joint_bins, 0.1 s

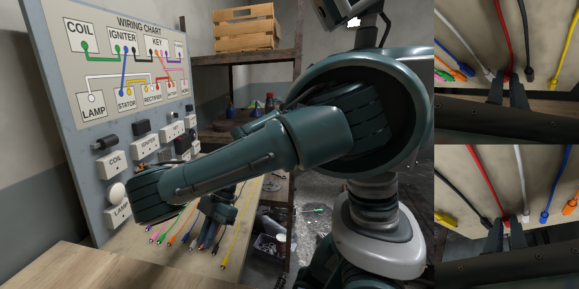R joints 61 51 -87 92 -138 92 -54, 474 -393 20, 11 -56 -82, 98 21 -1, 13. L joints 68 29 -106 113 52 -108 166, 349 188 19, 15 55 -82, -96 26 0, 11. Torso joints 467. Base. Camera 51 579 471, 49 -81 -32, -87 -50 -6

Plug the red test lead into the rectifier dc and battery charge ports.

132 128 128 132 128 130 123 0 131 127 131 130 130 126 125 1 128 128 128 128
